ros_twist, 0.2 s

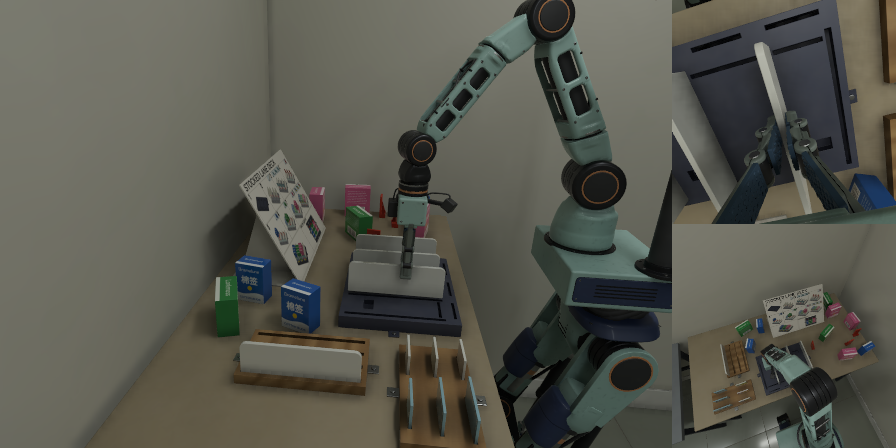R 422 72 89, 1 1 -100, 0 100 1, 7. Base. Camera 477 1084 570, 10 -93 -35, -99 -11 2

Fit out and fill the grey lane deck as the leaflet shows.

twist: {linear: {x: 0.000, y: -0.001, z: -0.003}, angular: {x: 0.00, y: 0.00, z: 0.00}}
gripper: {position: 0.000}
cmd_vel: {linear: {x: 0.000, y: 0.000}, angular: {z: 0.00}}
